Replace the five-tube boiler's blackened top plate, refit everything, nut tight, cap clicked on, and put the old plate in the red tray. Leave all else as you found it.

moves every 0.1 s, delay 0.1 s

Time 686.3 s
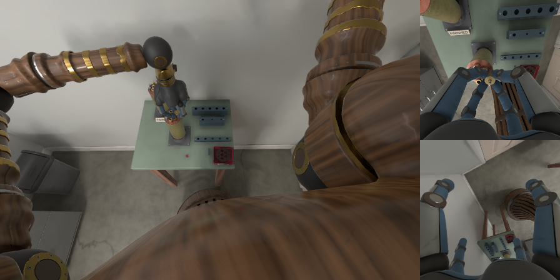C565 R666600321500600500407500462195t500390679i609500679m500609679r391500679e576528370 L463647352500600500589500545020t500520678i520500679m500480678r480500679e368568307

L499498499500547500500
L499498499500547500500e501499501
L500498498500548499500
L500498498500548499500
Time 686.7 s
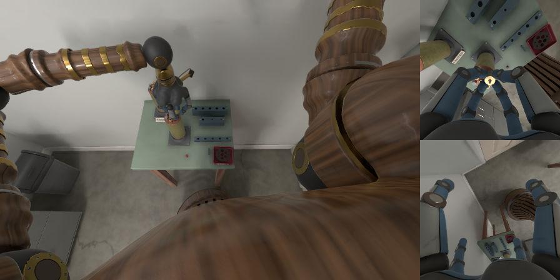C565 R666600321500600500407500462195t500390679i609500679m500609679r391500679e576527370 L462646352500600500599500484020t500520678i520500679m500480679r480500679e368566307

L499498499500547500500
L499498499500547500500
L500498498500547500500
L500498498500547500500
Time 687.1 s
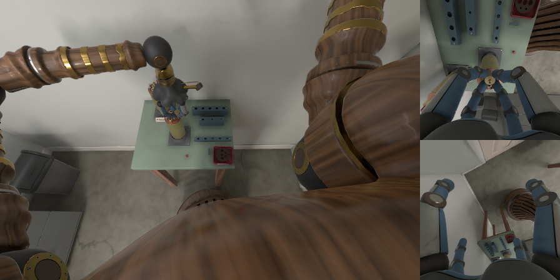C565 R666600321500600500407500462195t500390679i609500679m500609679r391500679e576527370 L462646352500600500564500423020t500520678i520500679m500480679r480500679e369564308

L500498499500548500500
L499498499500548500500
L499498498500547499500e500500500
L499498498500547499500
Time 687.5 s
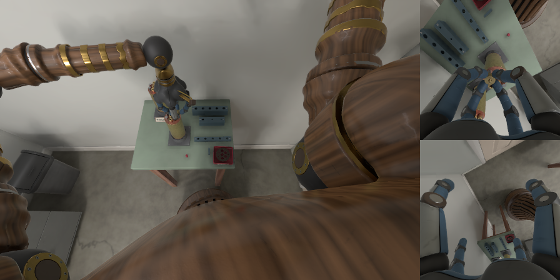C565 R666600321500600500407500462195t500390679i609500679m500609679r391500679e576527370 L462646352500600500488500401020t500520678i520500679m500480678r480500679e369562308

L500498498501547500500
L500498499501547500500
L500498499500542500500
L499498498500534500500
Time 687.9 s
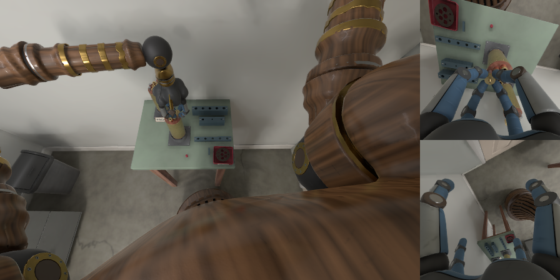C565 R666600321500600500407500462195t500390679i609500679m500609679r391500679e576527370 L462646352500600500429500429020t500520678i520500679m500480678r480500679e369561308

L499498498500521500500
hold
hold
Lr512501493
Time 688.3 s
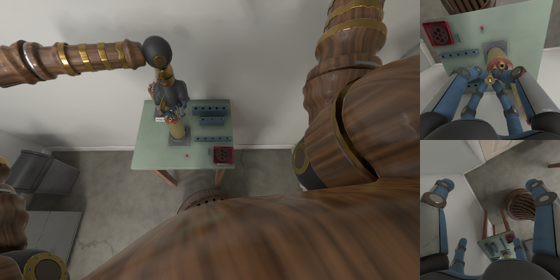C565 R666600321500600500407500462195t500390679i609500679m500609679r391500679e576527370 L462646352500600500421500438020t500520679i520501679m500480678r480500679e369560308

hold
hold
L500497498
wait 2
L500497498500499500500t500495498i493500497m500506497r507500497
L500497498500498500500t500499500i499500500m500501500r501500500
L500497498500498500500t500501500i501500500m500499500r499500500
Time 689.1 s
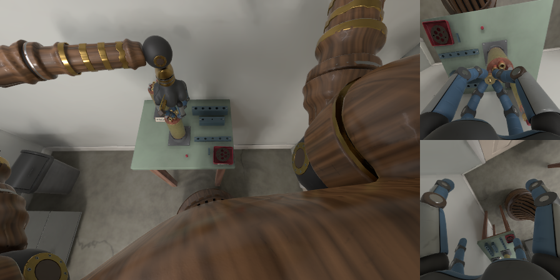C565 R666600321500600500407500462195t500390679i609500679m500609679r391500679e576527370 L463646352500600500422500437021t500521679i521501679m500480679r480500679e369560308

L500498498501498500500t500501500i501500500m500498500r499500500
L499498498501498500500t500502499i502500499m500498499r498500499e499506500
L499499498500498500500t500502499i503500499m500497499r498500499e500505500
L499500498500498500500t500503500i504500500m500497500r497500499
